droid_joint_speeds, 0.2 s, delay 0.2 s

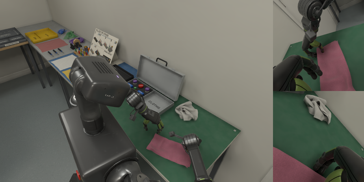R joints 48 23 -70 92 -149 61 -143, 511 -18 16, 0 -1 -100, 87 49 -1, 30, tips 15 24 124, 24 69 126, 6 69 125, -10 40 66, -22 39 60. L joints 97 58 -118 138 45 -46 52, 352 126 134, 0 0 -100, -71 70 0, 50, tips 15 -15 124, 24 -79 125, 6 -79 125, -10 -40 66, -22 -39 60. Torso joints 450. Base. Camera -51 -407 937, 39 68 -62, 86 -52 -2

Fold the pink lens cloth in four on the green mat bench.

[0.00, 0.00, 0.00, 0.00, 0.00, 0.00, 0.00, 0.82, 0.000, 0.000, 0.000, 0.000, -0.012, 0.000, 0.000, -0.006, 0.000, 0.000, 0.000, 0.000, 0.000, 0.000, 0.000, 0.00, 0.00, 0.00, 0.00, 0.00, 0.00, 0.00, 0.49, 0.000, 0.000, 0.000, 0.000, 0.000, 0.000, 0.000, 0.000, 0.000, 0.000, 0.000, 0.000, 0.000, 0.000, 0.000, 0.000, 0.000, 0.000, 0.00]
